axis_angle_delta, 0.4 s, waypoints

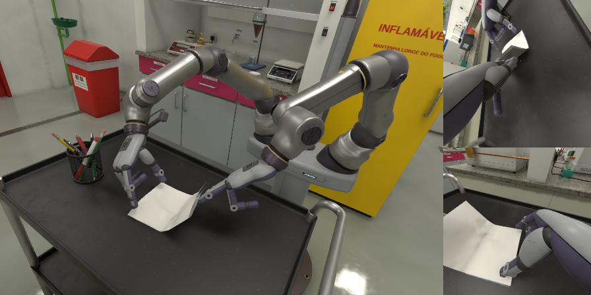R 692 -243 887, -9 49 -86, 99 9 -5, 62, tips 19 -5 137, 28 111 138, 5 36 99, -11 31 88. L 619 9 903, 18 24 -95, -48 87 13, 34, tips 61 -114 82, 34 -160 104, 6 -170 111, -10 -25 88. Camera 1031 157 1340, -75 -42 -51, -54 83 11

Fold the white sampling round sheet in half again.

right position: 0.3 -0.5 -2.3; rotation: -0.01 -0.01 1.00 1.0; gripper: 6.2; thumb: 0.0 0.0 0.0; index: 0.0 0.0 0.0; middle: 0.0 0.0 0.0; ring: 0.0 0.0 0.0
left position: 0.0 0.0 0.0; thumb: 0.1 0.0 -0.1; index: 0.0 0.0 0.0; middle: 0.0 -0.1 0.0; ring: 0.0 0.0 0.0
